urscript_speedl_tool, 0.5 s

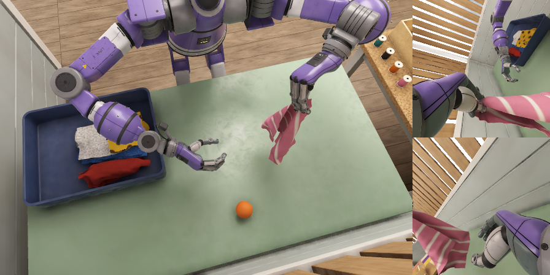R 45 840 293, 88 24 40, 42 0 -91, 38, tips 15 20 124, 21 73 125, 4 74 125, -13 73 122. L 248 624 335, 3 79 -62, 94 18 28, 0, tips 16 -46 125, 22 -55 127, 3 -47 126, -13 -47 122. Base. Camera 1040, 1 93 37, 100 -1 0

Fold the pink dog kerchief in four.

speedl(in_tool([0.000, 0.000, 0.000, 0.00, 0.00, 0.00]), a=5) # right
rq_move(154) # right
set_thumb([0.000, 0.000, 0.000]) # right
set_index([0.000, 0.000, 0.000]) # right
set_middle([0.000, 0.000, 0.000]) # right
set_ring([0.000, 0.000, 0.000]) # right
speedl(in_tool([0.000, 0.000, 0.000, 0.00, 0.00, 0.00]), a=5) # left
rq_move(255) # left
set_thumb([0.000, 0.000, 0.000]) # left
set_index([0.000, 0.000, 0.000]) # left
set_middle([0.000, 0.000, 0.000]) # left
set_ring([0.000, 0.000, 0.000]) # left
set_base([0.000, 0.000, 0.000])
